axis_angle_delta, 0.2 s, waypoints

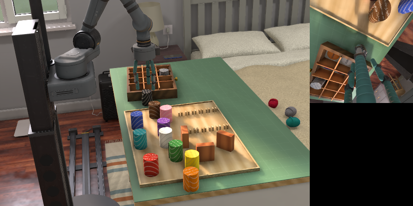R 390 36 98, 0 0 -100, -38 -92 0, 70. Base. Camera 156 -1715 861, 14 89 -44, 98 -18 -5

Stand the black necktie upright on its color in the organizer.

position: 0.0 0.1 -1.0; rotation: 0.09 0.22 0.97 2.1
